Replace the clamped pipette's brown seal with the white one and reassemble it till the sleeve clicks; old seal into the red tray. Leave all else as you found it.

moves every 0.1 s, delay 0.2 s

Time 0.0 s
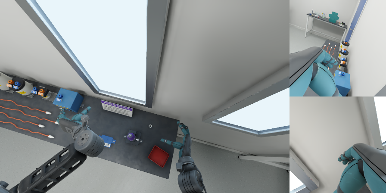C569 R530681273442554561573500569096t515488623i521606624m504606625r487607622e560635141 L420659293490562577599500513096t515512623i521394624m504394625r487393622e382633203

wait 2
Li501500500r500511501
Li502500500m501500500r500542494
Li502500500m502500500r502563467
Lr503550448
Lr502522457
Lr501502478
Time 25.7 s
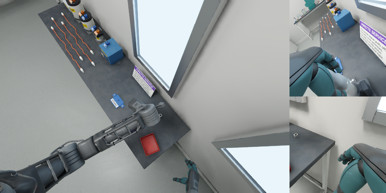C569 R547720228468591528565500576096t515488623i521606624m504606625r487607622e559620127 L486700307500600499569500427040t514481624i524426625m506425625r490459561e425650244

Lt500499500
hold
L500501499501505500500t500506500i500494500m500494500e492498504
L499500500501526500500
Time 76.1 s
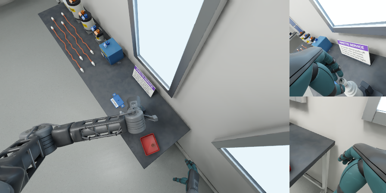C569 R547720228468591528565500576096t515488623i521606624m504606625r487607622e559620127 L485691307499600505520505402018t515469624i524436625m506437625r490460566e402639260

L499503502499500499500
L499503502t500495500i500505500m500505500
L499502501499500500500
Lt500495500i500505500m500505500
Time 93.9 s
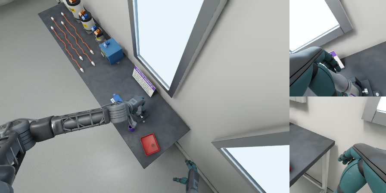C569 R547720228468591527565500576096t515488623i521606624m504606625r487607622e559620127 L485700308500600499452499412050t515486624i523421625m507421625r490460566e389632261

L498500500499438500500t500498500
L498501500499440501500t501494499i500503500m500503499r500500499
L499501498500459501500t500496500i500504500m500505500r500500501
L500500498500483501500t500501500i500504500r500500501
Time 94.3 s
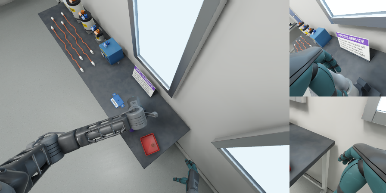C569 R547720228468591528565500576096t515488623i521606624m504606625r487607622e559620127 L485699308501600499549499413044t515482624i523423625m507423625r490460566e417648249

L499500500i500504500m500504500
Li500504500m500504500
Li500504500m500504500
Li500504500m500504500
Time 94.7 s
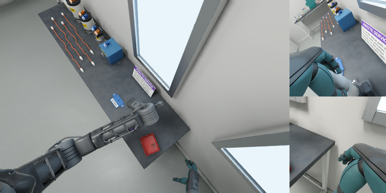C569 R547720228468591528565500576096t515488623i521606624m504606625r487607622e559620127 L485699308500600499569500428039t515482624i523428625m507428625r490460566e422649247

Li500504500m500504500
Li500504500m500504500
Li500504500m500504500
Li500504500m500504500
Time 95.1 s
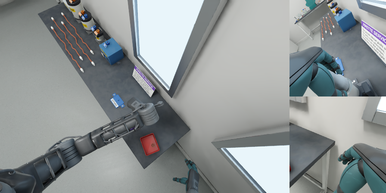C569 R547720228468591528565500576096t515488623i521606624m504606625r487607622e559620127 L485699308500600500569500428034t515482624i523433625m507433625r490460566e422649247

Li500504500m500504500
Lt500496500i501500500m500501500
Lt501491499i500502499m499502499r500500498
Lt501486498i499504499m499505498r500500497
Lt501486497i499506498m499506497r500500497
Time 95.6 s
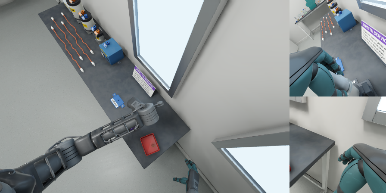C569 R547720228468591528565500576096t515488623i521606624m504606625r487607622e559620127 L485699308500600500569500428030t515481624i524436625m507437625r490460566e422649247

Lt501485497i499508498m500508497r500500497
Li499508498m500508497r500500497
Lr500500497
Lr500500497
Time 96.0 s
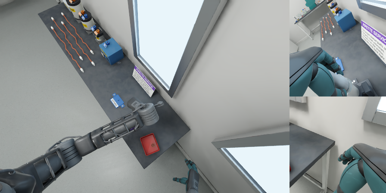C569 R547720228468591528565500576096t515488623i521606624m504606625r487607622e559620127 L485699308500600500569500428027t515479624i524437625m506437625r490460562e422649248

Lt501487498i499507498m500507498r500499497
L500500500501502500500t501490498i499506498m500506498r500499497
L500500500501520500500e476494507
L501500500501544500500m500505498r500499498
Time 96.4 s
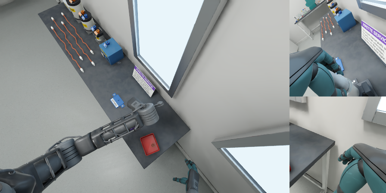C569 R547720228468591528565500576096t515488623i521606624m504606625r487607622e559620127 L485699308500600500568500427027t515479624i524437625m506438625r490459558e422649247

L501499500501557500500
L501499499501561500500t501487498m500506498r500499499e440472520
L501499499501562500500t500486497i499507498r500499499
L501499498501561500500t500485497i499508498m499507497e453460528
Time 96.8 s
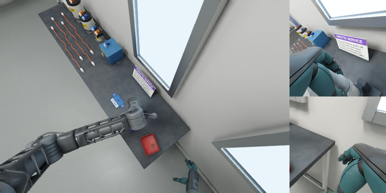C569 R547721228468591528565500576096t515488623i521606624m504606625r487607622e559620127 L485699308499600500512500401027t516479624i524437625m507438625r490458556e406644252

L501500498501557499500
L500500498501553499500
L500500498501547499500i498510497
L499500498501540499500
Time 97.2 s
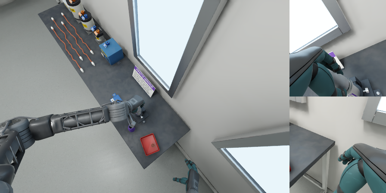C569 R547721228468591528565500576096t515488623i521606624m504606625r487607622e559620127 L485700308499600500432499426026t516478624i524436626m506437625r490457555e387629263

L499500499500534500500
L498501499500532500500
L498501500500532500500
L498501501500531500500
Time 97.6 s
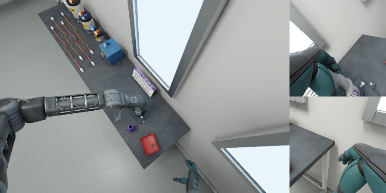C569 R547721228468591528565500576096t515488623i521606624m504606625r487607622e559620127 L485699308499600500403499475026t515478624i524436626m506437626r490457555e384615276

L498501501500531501500
L498501501501532501500
L498501501501538501500t500488498m500509497
L497501501500547501500
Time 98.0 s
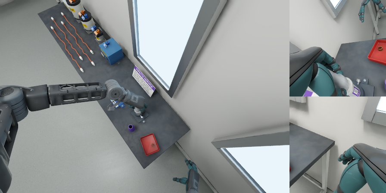C569 R547721228468591528565500576096t515488623i521606624m504606625r487607622e559620127 L485699308500600500402500520026t515477624i524436626m506437626r490457555e389609284

L497502502500555501500
L498502502501559501500e550502519
L497502502501560501500
L498502502501561501500e554496515
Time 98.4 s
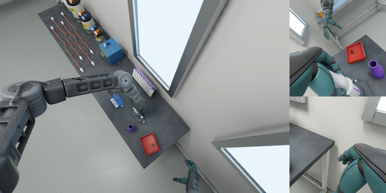C569 R547720228468591528565500576096t515488623i521606624m504606625r487607622e559620127 L485699307500600500448500585026t515478624i524436626m506437626r490457555e407612291

L498503503501562501500
L498503503502562501500
L498503503502561501500e539491506
L499503503502561501500t499487497
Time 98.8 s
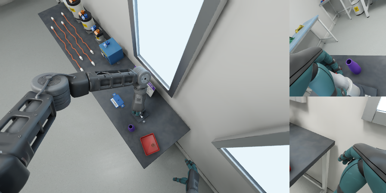C569 R547720228468591528565500576096t515488623i521606624m504606625r487607622e559620127 L484699308501600499524500597026t515478624i524436626m506437626r490457555e423610296

L500502502501550501500t500493499i499505499m500505499
L500502502501527501500t501499500i500501500m500501500
L501502501t501501500i500498500m500498500
Lt501503500i500496500m500496500
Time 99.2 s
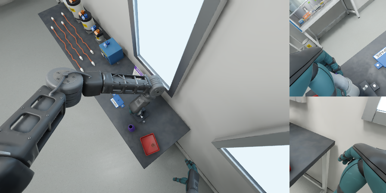C569 R547720228468591528565500576096t515488623i521606624m504606625r487607622e559620127 L484699308501600499584500554027t514479624i523437625m506437626r490457555e434606298

Lt501505500i500491500m500490500r500501502
Li500492500m500490500r500501505
L501501500t500499500i500495500m500494500r500502508
Lt500496500i500499500m500499500r500502506
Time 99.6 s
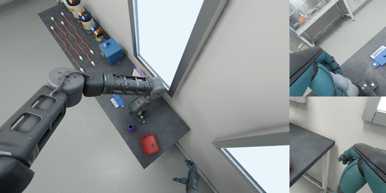C569 R547720228468591528565500576096t515488623i521606624m504606625r487607622e559620127 L484699308500600500586500551038t515483624i523430626m506430626r490458556e435606298

L501501500500489501500t500502500i500494500m500495500r500501505
L501501500500466500500r500500503e493506498
L502500500499447500500
L502500501499439500500t500502500
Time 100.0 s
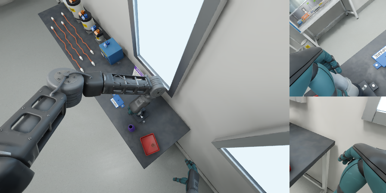C569 R547720228468591528565500576096t515488623i521606624m504606625r487607622e559620127 L484699308500600500579500561044t515483624i524424626m506423626r490460564e435607298

L502500501498438500500e464509494
L501500502498438500500
L501500502498438500500
L501500502498438500500e449503485
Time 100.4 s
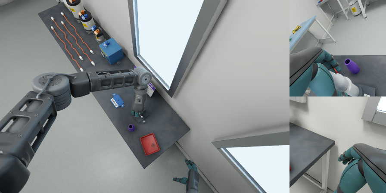C569 R547720228468591528565500576096t515488623i521606624m504606625r487607622e559620127 L484699308500600501504499600050t515485624i524421626m506421626r490460566e423610296

L500500502498439499500
L500500502498441499500
L500500502498445499500e461494483
L500500502498454499500
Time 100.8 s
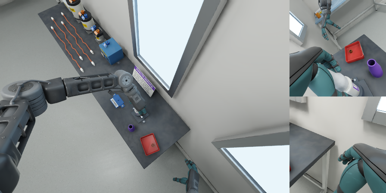C569 R547720228468591528565500576096t515488623i521606624m504606625r487607622e559620127 L485699308499600501425499566050t515486624i524421626m506421626r490460566e402612290

L500500502499461499500
L501500501499464498500e482508483
L501500500499465498500e483522472
L500500500498464499500e487530465
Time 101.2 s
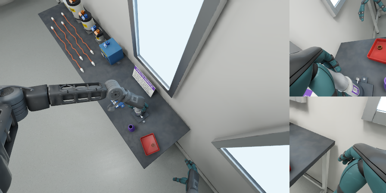C569 R547721228468591528565500576096t515488623i521606624m504606625r487607622e559620127 L485700308499600501400499501050t515486624i524421626m506421626r490460566e387610282

L500500501499463499500
L500500502499462499500
L499500502499457499500
L499500503499452500500
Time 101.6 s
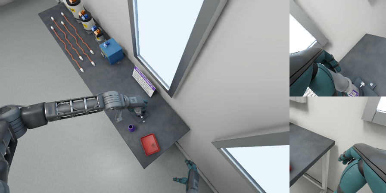C569 R547721228468591527565500576096t515488623i521606624m504606625r487607622e559620127 L485700308500600499413499450050t515486624i524421626m506421626r490460566e384623268

L499500502500447500500
L498501502500442500500t500497500i500503500m500503500e538540464
L498501501499439499500t500495500i500502500m500503499
L499501500499438500500t500497500i500503500m500503500e559532474
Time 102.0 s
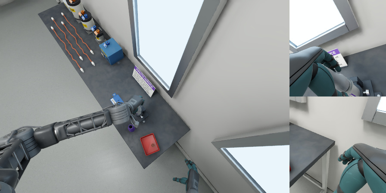C569 R547721228468591527565500576096t515488623i521606624m504606625r487607622e559620127 L485700308500600500462500408050t515486624i524421626m506421626r490460566e389635256

L500502499499439500500t500498500m500502500
L502501498499441500500t500493499i500504499m500504499r500500499
L502501497499459501500t500495500i500506500m501506500r500500501e548509493
L502500498499483501500t500501500r500500501
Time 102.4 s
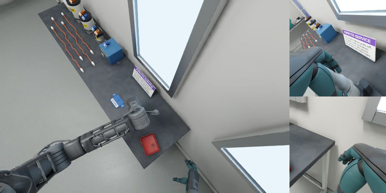C569 R547721228468591528565500576096t515488623i521606624m504606625r487607622e559620127 L484700308501600500549500413043t515482625i523424626m506425626r490460566e412648244

Li500504500m500504500
Li500505500m500505500
Li500505500m500505500
Li500505500m500505500
